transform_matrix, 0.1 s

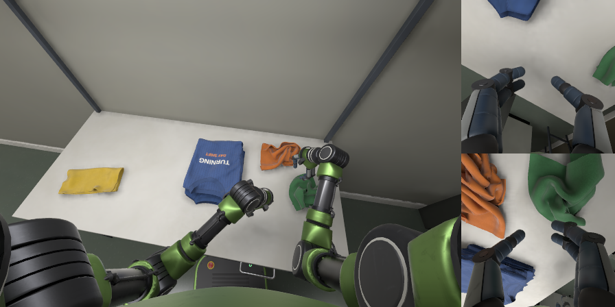R 504 -321 961, 0 1 -100, -88 -47 0, 41, tips 0 -30 145, 12 29 146, -12 28 146. L 329 -111 962, 0 0 -100, 39 -92 0, 41, tips 0 30 145, 12 -29 147, -12 -29 147. Base. Head 0 57. Camera 101 -3 1740, 54 0 -84, 0 -100 0
right matrix: 0.470 -0.883 -0.004 0.504 -0.883 -0.470 0.005 -0.321 -0.007 0.001 -1.000 0.961; gripper: 0.041; thumb: 0.000 -0.030 0.145; index: 0.012 0.029 0.146; middle: -0.012 0.028 0.146
left matrix: 0.921 0.390 0.003 0.329 0.390 -0.921 0.001 -0.111 0.003 0.001 -1.000 0.962; gripper: 0.041; thumb: 0.000 0.030 0.145; index: 0.012 -0.029 0.147; middle: -0.012 -0.029 0.147
base: 0.000 0.000 0.000
head: 0.001 1.000

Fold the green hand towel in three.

right matrix: 0.470 -0.883 -0.004 0.505 -0.883 -0.470 0.005 -0.321 -0.006 0.002 -1.000 0.961; gripper: 0.042; index: 0.012 0.029 0.147; middle: -0.012 0.029 0.146
left matrix: 0.921 0.390 0.003 0.330 0.390 -0.921 0.000 -0.111 0.003 0.001 -1.000 0.962; gripper: 0.042; thumb: 0.000 0.030 0.146
base: -0.002 -0.044 0.011
